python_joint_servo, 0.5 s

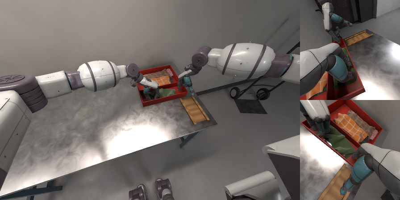R joints 89 70 -88 108 78 -70 29, 569 -375 105, -50 -5 -86, 84 18 -50, 83, tips 21 -14 152, 22 126 154, 9 54 93. L joints 93 21 -100 86 111 -47 -36, 603 -149 58, -25 -2 -97, 0 100 -2, 12, tips 22 -35 153, 23 -81 155, 9 -54 93. Torso joints 512. Base. Head -14 54. Camera 163 -18 673, 56 -14 -81, -25 -97 0
right.servo_j([1.560, 1.223, -1.533, 1.889, 1.358, -1.220, 0.506])
right.gripper.move(0.083)
right.move_thumb(0.021, -0.014, 0.152)
right.move_index(0.022, 0.126, 0.154)
right.move_middle(0.009, 0.054, 0.093)
left.servo_j([1.623, 0.367, -1.738, 1.496, 1.939, -0.812, -0.620])
left.gripper.move(0.012)
left.move_thumb(0.022, -0.035, 0.153)
left.move_index(0.023, -0.081, 0.155)
left.move_middle(0.009, -0.054, 0.093)
torso.move(0.512)
base.move(0.000, 0.000, 0.000)
head.move(-0.250, 0.951)

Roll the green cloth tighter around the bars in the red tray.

right.move_index(0.021, 0.129, 0.153)
left.servo_j([1.604, 0.360, -1.747, 1.477, 1.937, -0.799, -0.640])
left.move_thumb(0.021, -0.035, 0.153)
left.move_index(0.023, -0.082, 0.155)
head.move(-0.248, 0.951)
